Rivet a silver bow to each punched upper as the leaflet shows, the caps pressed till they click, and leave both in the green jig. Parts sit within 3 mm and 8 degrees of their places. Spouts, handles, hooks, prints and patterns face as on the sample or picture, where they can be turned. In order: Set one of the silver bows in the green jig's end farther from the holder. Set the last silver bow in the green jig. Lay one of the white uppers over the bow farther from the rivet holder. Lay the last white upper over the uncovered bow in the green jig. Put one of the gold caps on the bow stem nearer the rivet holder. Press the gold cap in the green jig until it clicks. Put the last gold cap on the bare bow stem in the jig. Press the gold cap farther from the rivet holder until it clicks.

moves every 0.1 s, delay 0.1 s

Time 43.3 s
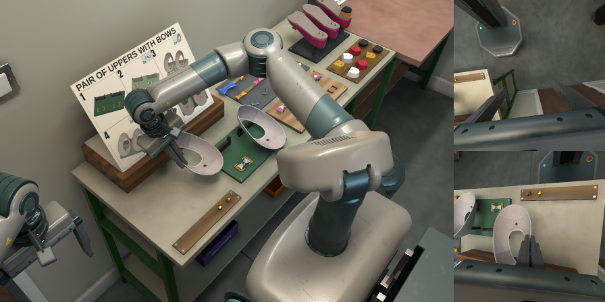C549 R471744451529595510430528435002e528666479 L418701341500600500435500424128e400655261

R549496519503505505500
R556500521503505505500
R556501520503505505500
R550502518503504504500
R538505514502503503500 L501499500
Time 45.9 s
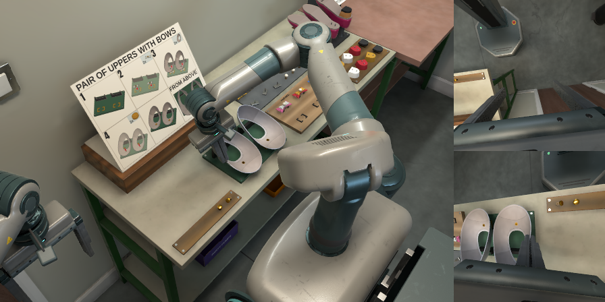C549 R499754462521597514422525443007e559670490 L418701341500600500435500424128e400655261

hold
R500498499
R499493499
R498486498
R497480497500505501500
R496478495500509502500
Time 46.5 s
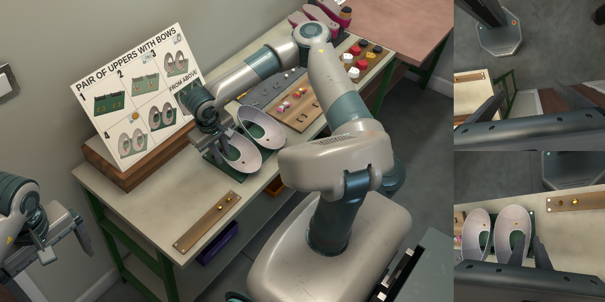C549 R499753462521597514422525443022e559669490 L418701341500600500435500424128e400655261

R497481494500512503500
R498486492500513503500
R500493490500514503500
R500498487500516503500
R500502483501519504500
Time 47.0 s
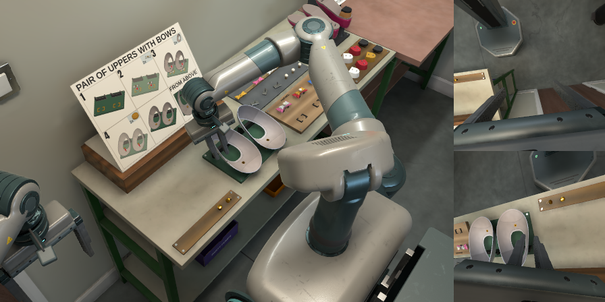C549 R497746459520597511413522456022e559666489 L418701341500600500435500424128e400655261

R500503478501521504500e496501500
R501504476500522505500e496500499
R501504475500522505500
R501504475500523505500
R501504475500523504500
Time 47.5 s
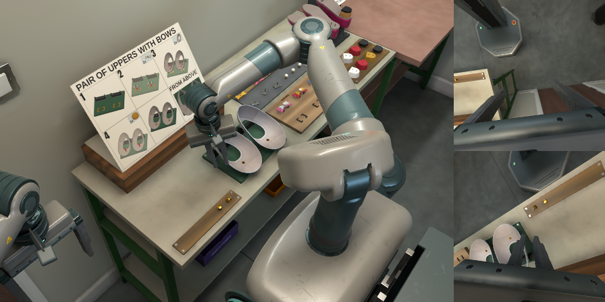C549 R497747450516599507403517485022e558666489 L418701341500600500435500424128e400655261

R500504476500523505500
R500504476500522505500
R500504476500522505500
R500504476500522505500
R500504476500523505500e494501499
